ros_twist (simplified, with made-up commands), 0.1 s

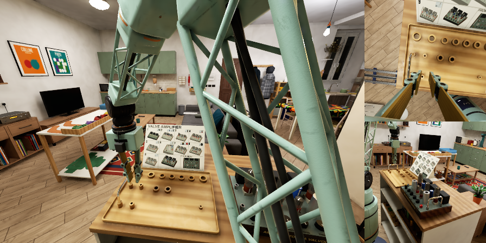R 595 263 1037, -1 -2 -100, -39 -92 2, 27. Base. Head -17 20. Camera 69 183 1485, 90 -27 -34, -29 -96 0

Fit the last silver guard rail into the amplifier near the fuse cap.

twist: {linear: {x: 0.072, y: 0.161, z: -0.032}, angular: {x: 0.00, y: 0.00, z: 0.00}}
gripper: {position: 0.027}
cmd_vel: {linear: {x: 0.000, y: 0.000}, angular: {z: 0.00}}
head: {pan: 0.00, tilt: 0.00}
